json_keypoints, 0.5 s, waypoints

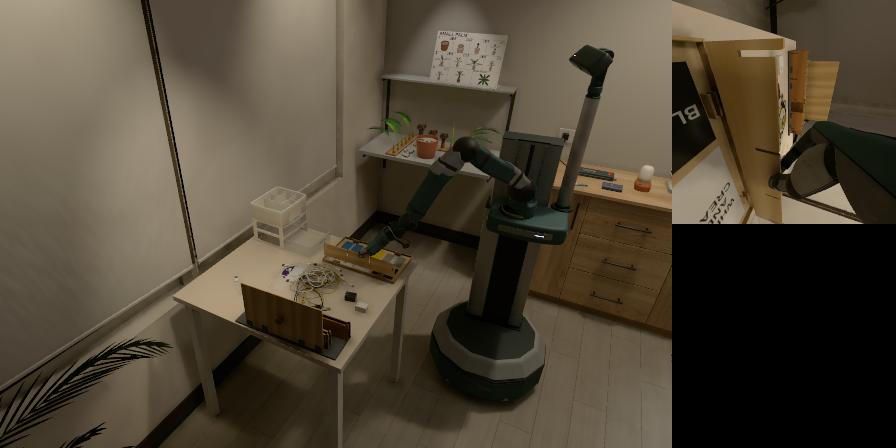R 450 -549 90, -9 -76 -64, 99 -14 3, 0, tips 16 38 125, 17 53 125, 7 44 65. Base. Camera 1911 8 1151, -78 -36 -51, -41 91 0
{"arm": {"points": [460.1, -458.2, 167.4, 439.8, -548.0, 89.8, 459.6, -550.8, 90.4], "thumb": [15.6, 37.7, 124.6], "index": [17.1, 52.7, 124.6], "middle": [6.6, 44.1, 65.3]}, "base": [0.0, 0.0, 0.000]}

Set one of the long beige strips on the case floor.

{"arm": {"points": [457.9, -457.0, 157.0, 436.9, -547.6, 80.5, 457.0, -550.5, 81.0], "thumb": [16.5, 43.0, 122.5], "index": [17.8, 47.8, 122.8], "middle": [6.6, 44.0, 65.4]}}
